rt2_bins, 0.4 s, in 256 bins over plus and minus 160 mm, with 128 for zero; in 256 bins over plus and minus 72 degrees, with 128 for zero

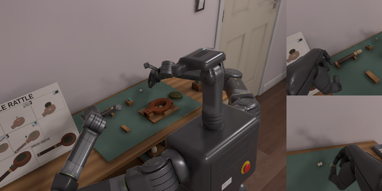R 663 -270 57, 30 27 -92, 78 -63 7, 0, tips 18 34 106, 19 55 108, 6 43 69, -10 40 61, -21 40 55. L 508 145 134, 27 -38 -88, -94 11 -33, 19, tips 17 -23 107, 17 -71 107, 6 -44 74, -10 -40 66, -21 -39 60. Base. Camera -379 615 950, 64 -51 -57, -65 -76 -3

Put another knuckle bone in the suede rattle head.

0 58 150 132 115 141 144 255 128 130 127 129 126 127 128 128 126 128 129 125 128 129 126 128 128 128 128 128 128 205 128 128 128 128 128 128 128 128 128 128 128 128 128 128 128 128 128 128
